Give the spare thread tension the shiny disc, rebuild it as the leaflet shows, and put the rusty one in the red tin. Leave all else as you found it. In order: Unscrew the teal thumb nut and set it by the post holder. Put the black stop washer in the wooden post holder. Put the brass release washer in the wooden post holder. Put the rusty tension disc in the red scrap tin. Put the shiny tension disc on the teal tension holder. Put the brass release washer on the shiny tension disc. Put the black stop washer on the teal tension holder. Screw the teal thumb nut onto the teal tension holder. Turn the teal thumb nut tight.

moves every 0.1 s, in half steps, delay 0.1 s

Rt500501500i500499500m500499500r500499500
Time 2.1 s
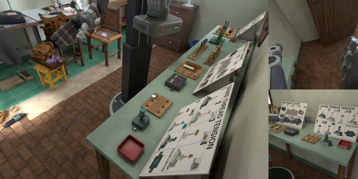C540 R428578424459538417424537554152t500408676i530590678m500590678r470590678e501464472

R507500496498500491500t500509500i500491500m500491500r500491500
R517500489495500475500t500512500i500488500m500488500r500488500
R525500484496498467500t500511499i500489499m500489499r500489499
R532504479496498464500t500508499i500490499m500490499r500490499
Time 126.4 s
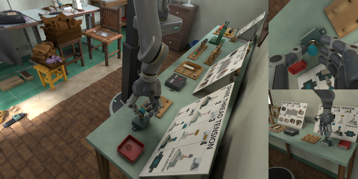C540 R520627365500600500597500524032t500472676i530526678m500527679r470526678e504494438

R500500500500464500500
Rt500505500i500495500m500495500r500496500
Rt500499500i500496500m500496500r500496500
Rt500502499i500499500m500499500r500501500
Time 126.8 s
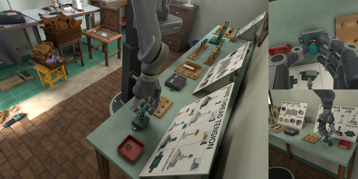C540 R520626364500600500576500565024t500475676i530521678m500522678r470522678e501495439

Rt500505498i500499499m500499499r500500499
Rt500509497i500499499m500498499r500499499
R500500500500528500500i500498499m500497499
R501500502500570500500m500496499r500498500
R501498502500594500500e519490497
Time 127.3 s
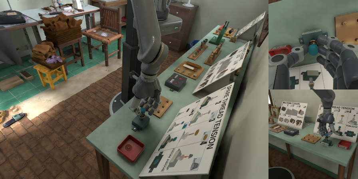C540 R520627364500600500582500557022t500477675i530519677m500522678r470521677e502495439

R503498500500602500500m500495499
R503500500500604500500r500499500
R504498502500606500500
R504498502500606500500
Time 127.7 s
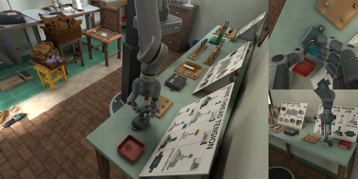C540 R520627364500600500599500485022t500477675i530518677m500522678r470519677e507492438

R503500500500606500500
R503498500500608500500
R503498500500608500500i500499500
R503500500500606500500e533492496
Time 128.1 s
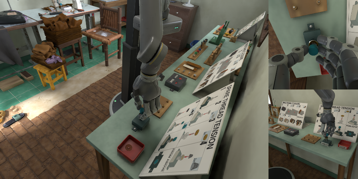C540 R520626365500600500556500417022t500477675i530518677m500522678r470519677e515490436

R503500500500606500500m500494498
R503498500500608500500
R503498500500608500500
R502500499500608500500t500506499
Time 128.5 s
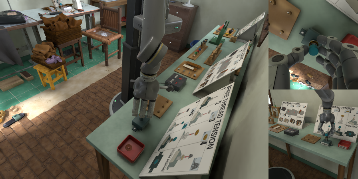C540 R520627365500600500476500403022t500477675i530517677m500522678r470519677e523488435

R502500499501606502500
R502498499501606502500e539500496
R500500500500608500500
R498500501500608500500
